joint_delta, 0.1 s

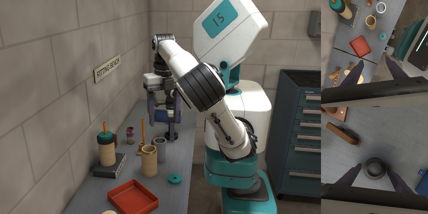R joints 108 86 -122 127 -97 78 30, 324 -369 16, 0 0 -100, 20 -98 0, 95. L joints 155 37 -108 111 -35 95 8, 287 140 353, 0 0 -100, -87 -50 0, 78. Torso joints 354. Base. Camera 161 956 748, 15 -91 -39, -99 -16 -1

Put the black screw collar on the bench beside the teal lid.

R500501500500500500500480 B500500500
